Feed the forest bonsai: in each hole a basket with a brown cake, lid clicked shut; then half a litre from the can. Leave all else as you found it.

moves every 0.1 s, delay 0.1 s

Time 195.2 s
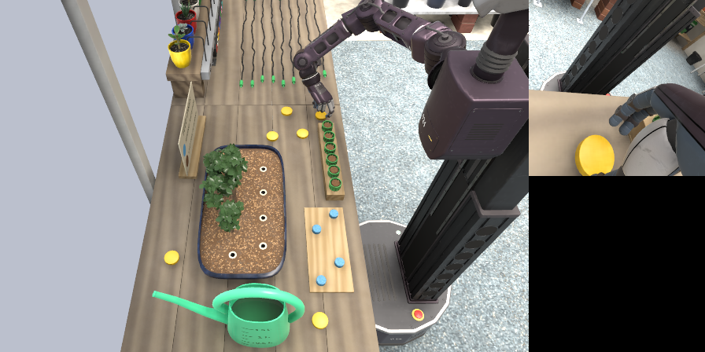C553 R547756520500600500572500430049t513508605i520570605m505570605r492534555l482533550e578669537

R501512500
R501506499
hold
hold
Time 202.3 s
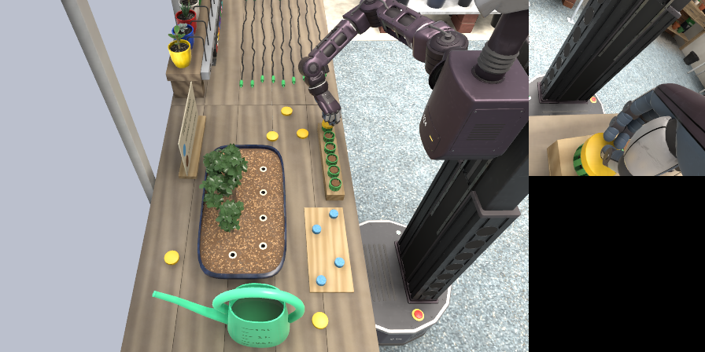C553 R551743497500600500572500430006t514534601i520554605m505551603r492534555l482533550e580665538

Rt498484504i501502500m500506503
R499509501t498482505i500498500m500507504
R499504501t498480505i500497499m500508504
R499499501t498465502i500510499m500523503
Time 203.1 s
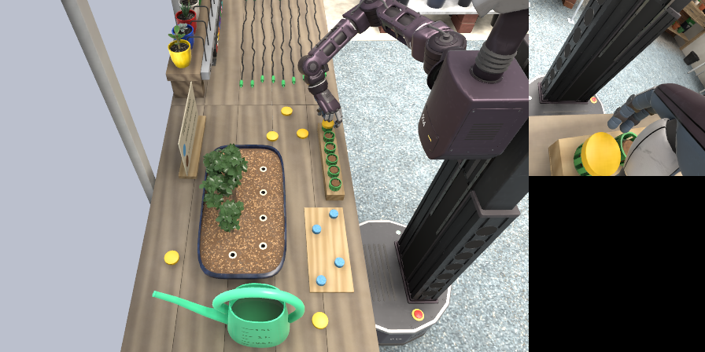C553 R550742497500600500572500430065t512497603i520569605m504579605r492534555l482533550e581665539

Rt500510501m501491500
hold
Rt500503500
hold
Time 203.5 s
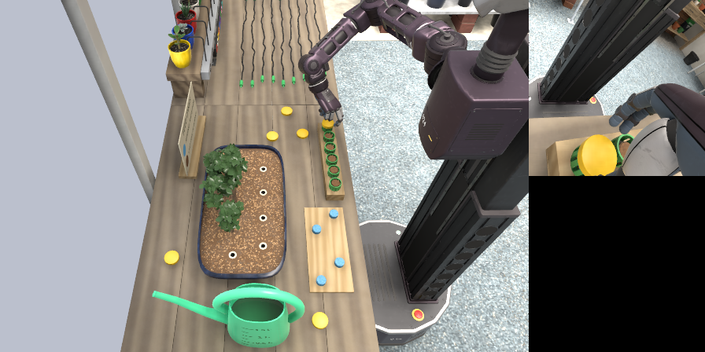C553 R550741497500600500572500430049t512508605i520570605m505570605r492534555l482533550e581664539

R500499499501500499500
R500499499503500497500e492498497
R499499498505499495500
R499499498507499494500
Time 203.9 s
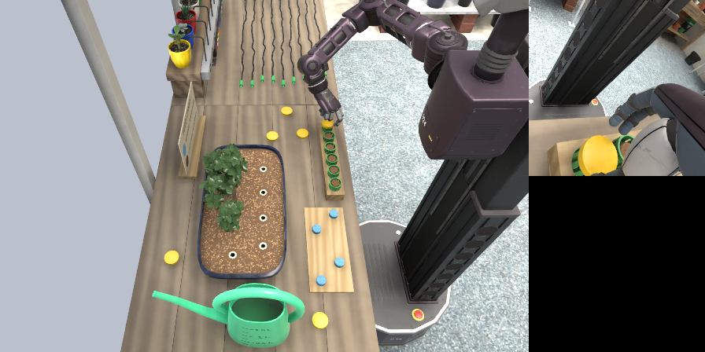C553 R550741497504600504572500431048t512509605i520570605m505570605r492534555l482533550e579664538

R499499498507500493500
R500503498e487498494
R500508499502500498500e491497496
R500510499
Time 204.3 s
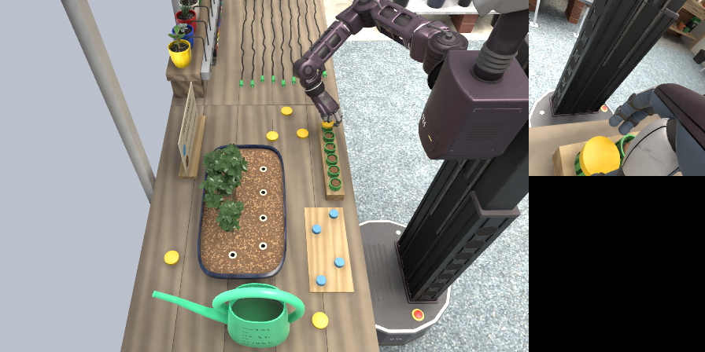C553 R550742497510599510572500431048t512509605i520570605m505570605r492534555l482533550e574663535

R500510499
R501507499
R501505499
hold
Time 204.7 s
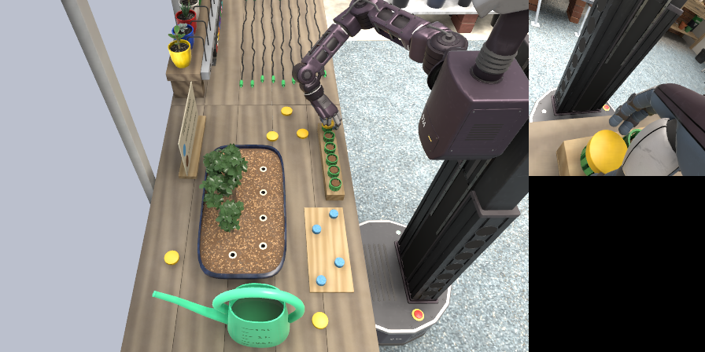C553 R550745497510599510572500431048t512509605i520570605m505570605r492534555l482533550e572665535

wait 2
Rt500505500i500495500m500495500
hold
Ri500495500m500495500
Rt500504500i500495500m500495500
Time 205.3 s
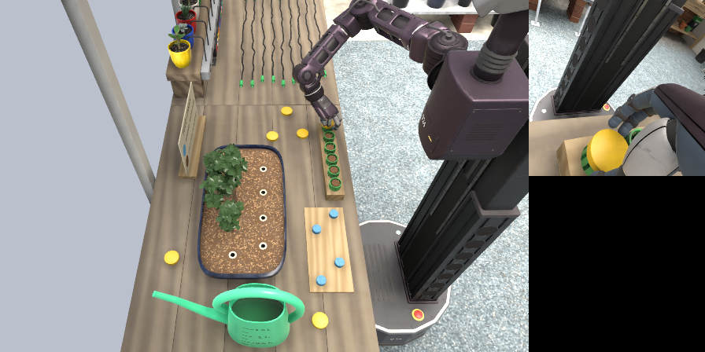C553 R550746497510599510572500431040t513513605i520566605m505566605r492534555l482533550e572665535

Rt500504500m500495500
Rt500499500i500496500m500499500
Rt500503499i499500500m500499499
Rt501510499i499497500m500496499r500500499l501500499
Rt501517497i499495499m500493498r500500497l501500498
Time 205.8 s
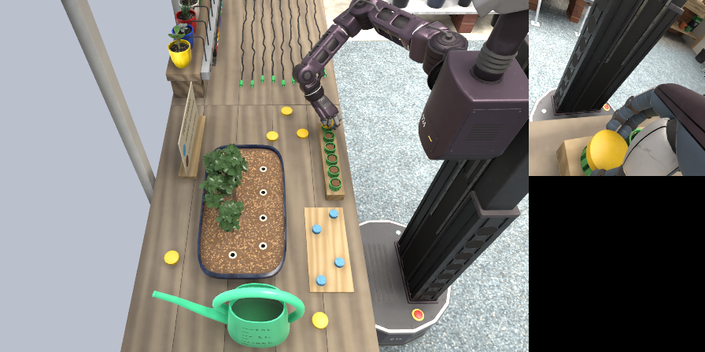C553 R550746497510599510572500431037t513514604i520563605m505564605r492534555l482533550e572665535

Rt501517497i499492499m500492498
Rt501517497i499491499m500490498l501500498
Rr500500498l500500498
Ri499491498r500500498
Rr500500498l500500498
hold
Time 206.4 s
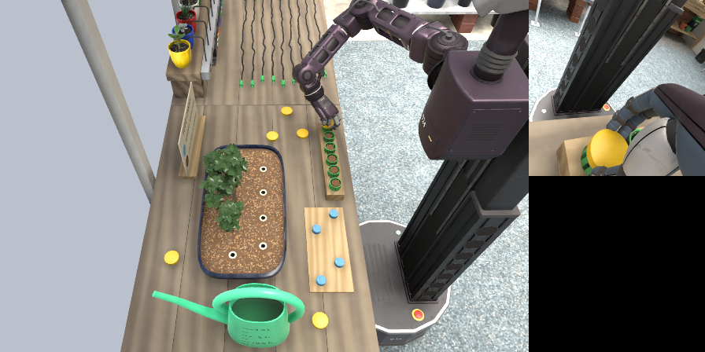C553 R550745497510599510572500431035t513515605i520561605m505563605r492533551l482533546e572665535

R500498499r500500498l500501498
R500492499
R500484499
R501474499t501518496r500501498l500501499
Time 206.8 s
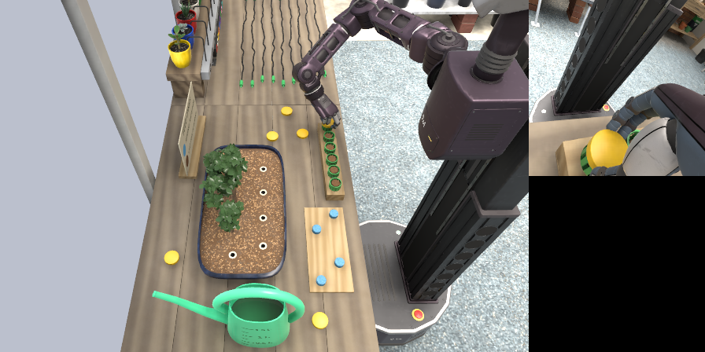C553 R550743497510599510572500431035t513515605i520561605m506563606r492533549l482534544e573664535

R501469499e509485506
R501478499
R500491499
hold
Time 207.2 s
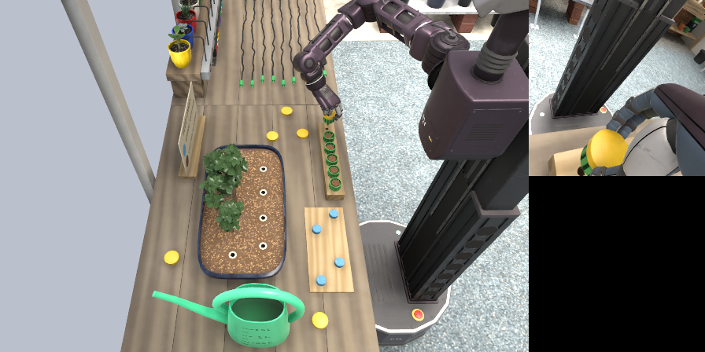C553 R550734497510599510572500431035t513515605i520562605m506563606r492534548l482535543e576660537

Rr500501499l500500499
hold
hold
R500491498500503500500
R499482496500507500500
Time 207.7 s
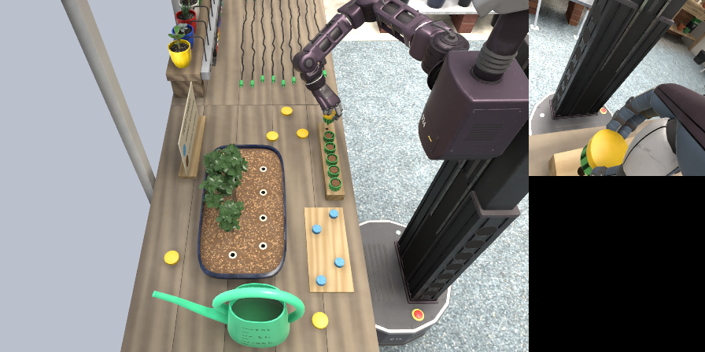C553 R550734497510599510572500431035t513515605i520562605m506563606r492535547l482535543e576660537

R495479491500515500500
R491482485500523500500
R488486481500528500500
R485488478500530500500
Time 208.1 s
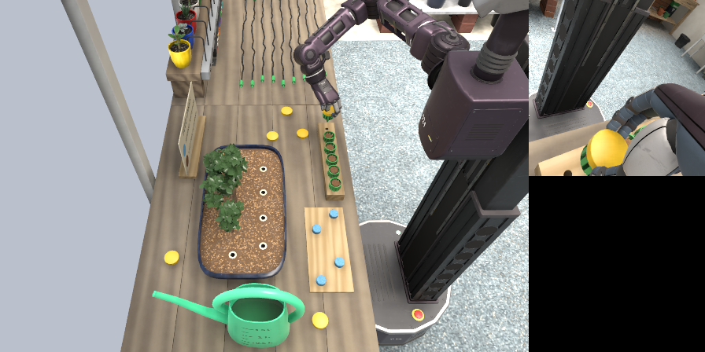C553 R548727493512599508553500415035t513515605i520562605m506563606r492535547l482535543e580658539

R483490476500531500500
R481491476500531501500e503495502
R480491476500531501500e500495500
R478491476500531500500e498496499
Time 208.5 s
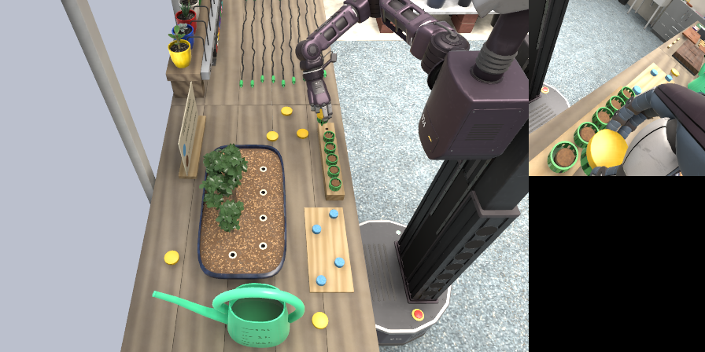C553 R541723484514599503514501401035t513515605i520562605m506563606r492535547l482535543e580656539

R474490476500531500500e494497498
R469489475500531501500e490494495
R463489475500531501500e483492492
R457489476500531501500e475490487
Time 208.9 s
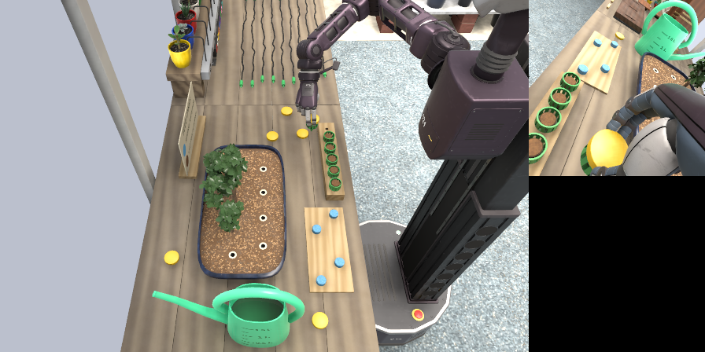C553 R530719474514599497470501404035t513515605i520562605m506563606r492535547l482535543e575654537

R449491477500531500500e470487483
R444494478500529501500
R440499480500527501500
R439502481500526501500
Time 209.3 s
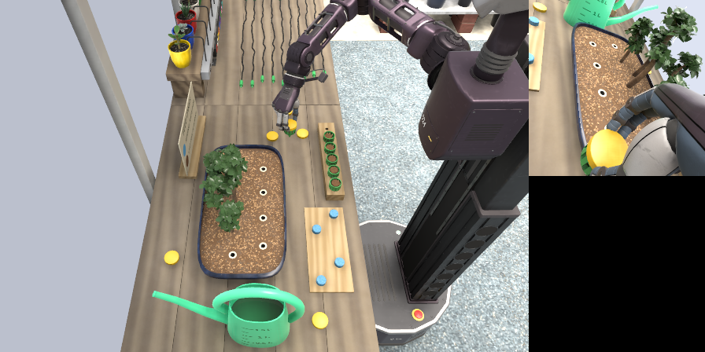C553 R509716464511599491435501424035t513515605i520562605m506563606r492535547l482535543e562650528

R439507482500526501500e461494463
R441510483500525501500
R448511485501524501500
R458512488501522501500t500517496m499491497r499501500
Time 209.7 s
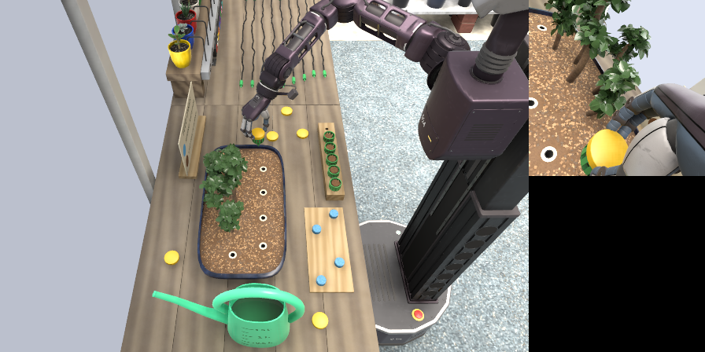C553 R485718457507599487413500451035t513515605i520562605m506563606r492535547l482535543e547649512

R472509491501517501500
R483506494500512501500
R492503497i500493499
R498501499501503500500
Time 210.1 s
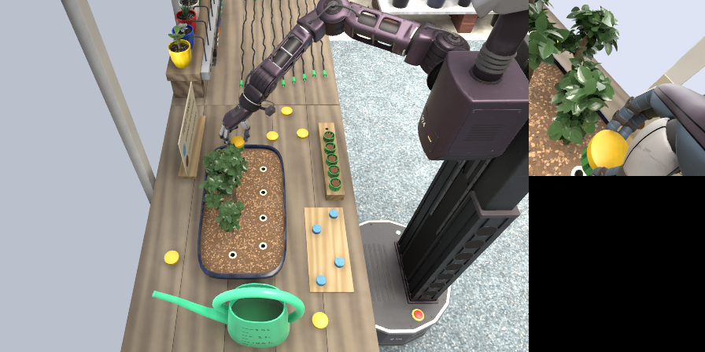C553 R474722453504599486404500471035t512515604i520561605m505562605r491536547l482535543e542651504

R500500499501501500500
hold
hold
hold
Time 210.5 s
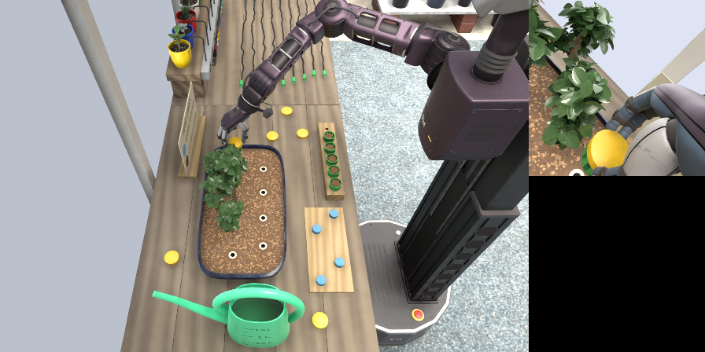C553 R473722453504599487404500472035t512515604i520562605m505563605r491536547l482535543e542651504

R502508501e499503499
R502517502e498506497
R501523502e498512497
R501522500e498513497
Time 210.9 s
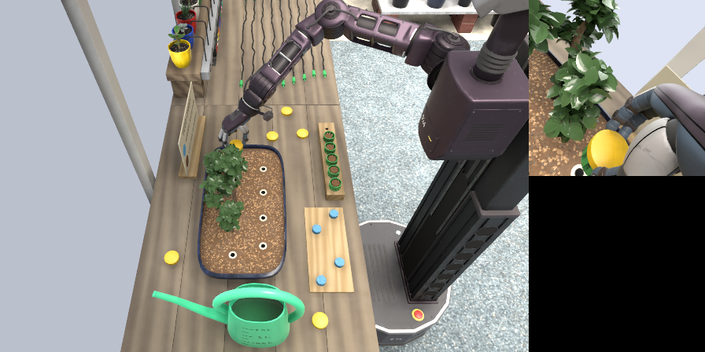C553 R474728454504599487404500472035t512515604i520562605m505563605r491536547l482535543e541653503

R501522500
R501520499
R501517499
R501515499
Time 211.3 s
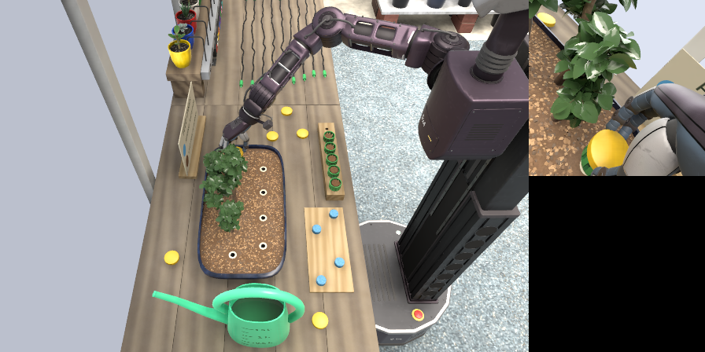C553 R474736454504599487404500472035t512515604i520562605m505563605r491536547l482535543e541659501

R501511499
R501508499t501513498i499494499m500493498
Rt500504500i500498500m500498500
Rt500499500i500501500m500501500
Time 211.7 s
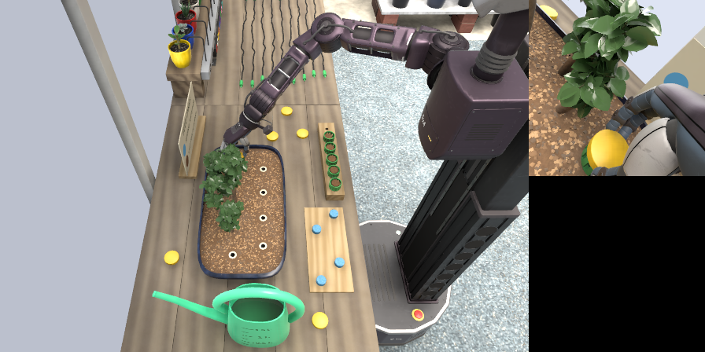C553 R474740454504599487404500472035t512514604i520562605m505563605r491536547l482535543e540661500

Rt500497500i500503500m500503500
Rt500495500i500505500m500505500
Rt500495500i500507500m500506500r500500503l500499503
Rt500498500i500505500m500504500r500499503
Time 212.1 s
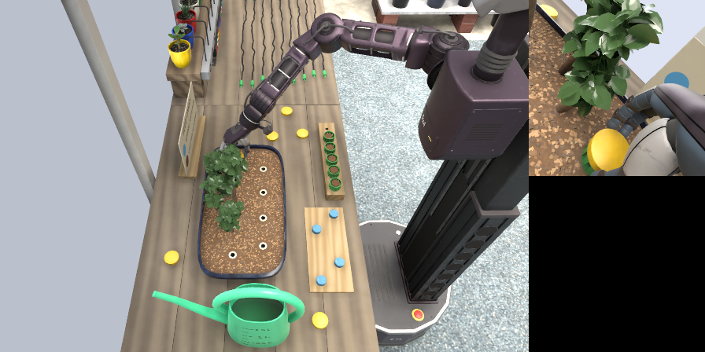C553 R474740454504599487404500472046t512509605i520568605m505569605r491536548l481534544e540661500

Rt501500500r500498506l501498505
Rl501499502
Rr500500503
Rr500500502l500500501
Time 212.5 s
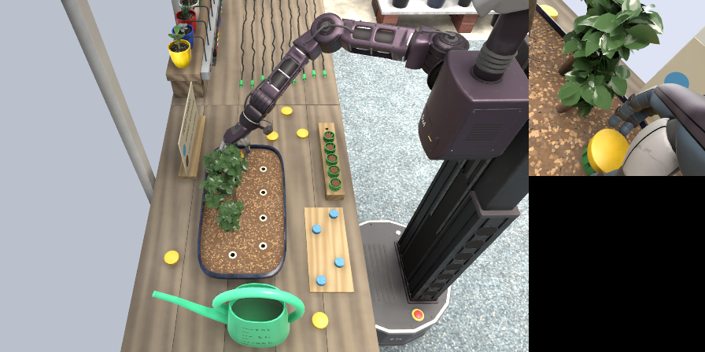C553 R474740454504599487404500472047t513510605i520569605m505569605r491534555l482533548e540661500

hold
Rr500500502
Rl500500501
Rr500500501l501500501
Rl501500501
Rl501500501
R502499499l500500501
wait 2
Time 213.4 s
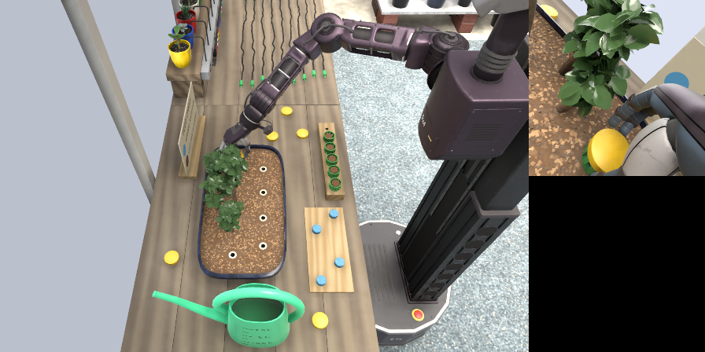C553 R474740454504599487404500472047t513510605i520569605m505569605r491534555l482533550e541661501

hold
R501489499t500499500i499501500m501501500
R501478500
R503467509501499501500
R505461520e513482524
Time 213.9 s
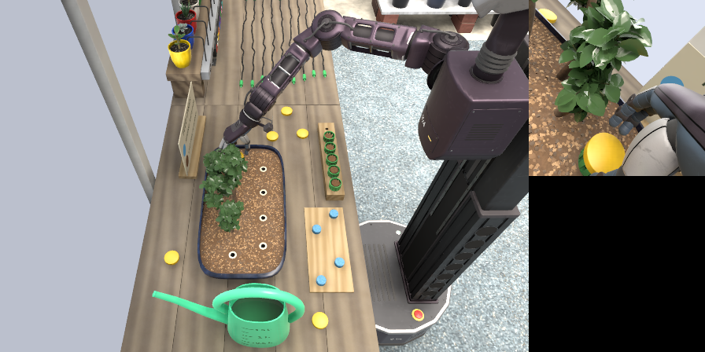C553 R474734454504599487404500472048t513509605i520570605m506570605r491534555l482533550e542657504

R507461532501498500500
R510465541502497500500
R512470546502496500500
R514474548502495501500
